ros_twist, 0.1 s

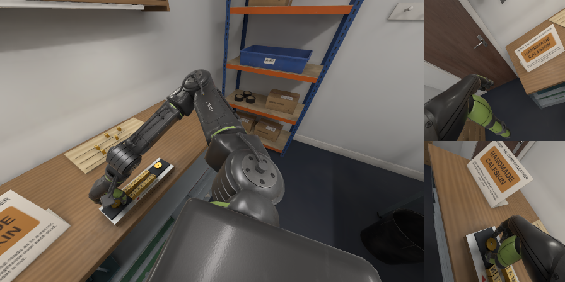R 439 -169 48, -1 0 -100, 88 47 -1, 21, tips 14 22 124, 15 73 126, 6 43 74, -10 40 66, -21 39 59. L 350 352 344, 0 0 -100, -100 0 0, 96, tips 15 12 123, 21 -106 124, 4 -106 125, -13 -107 122, -28 -104 102. Base. Head -70 42. Camera 50 -77 536, 25 -70 -67, -94 -34 0

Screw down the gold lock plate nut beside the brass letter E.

right_twist: {linear: {x: 0.000, y: 0.000, z: 0.000}, angular: {x: 0.00, y: 0.00, z: -0.08}}
right_gripper: {position: 0.020}
right_thumb: {thumb_x: 0.004, thumb_y: 0.020, thumb_z: 0.000}
right_index: {index_x: 0.001, index_y: -0.026, index_z: 0.007}
right_middle: {middle_x: 0.000, middle_y: 0.000, middle_z: 0.000}
right_ring: {ring_x: 0.000, ring_y: 0.000, ring_z: 0.000}
right_little: {little_x: 0.000, little_y: 0.000, little_z: 0.000}
left_twist: {linear: {x: 0.000, y: 0.000, z: 0.000}, angular: {x: 0.00, y: 0.00, z: 0.00}}
left_gripper: {position: 0.096}
left_thumb: {thumb_x: 0.000, thumb_y: 0.000, thumb_z: 0.000}
left_index: {index_x: 0.000, index_y: 0.000, index_z: 0.000}
left_middle: {middle_x: 0.000, middle_y: 0.000, middle_z: 0.000}
left_ring: {ring_x: 0.000, ring_y: 0.000, ring_z: 0.000}
left_little: {little_x: 0.000, little_y: 0.000, little_z: 0.000}
cmd_vel: {linear: {x: 0.000, y: 0.000}, angular: {z: 0.00}}
head: {pan: 0.00, tilt: 0.00}
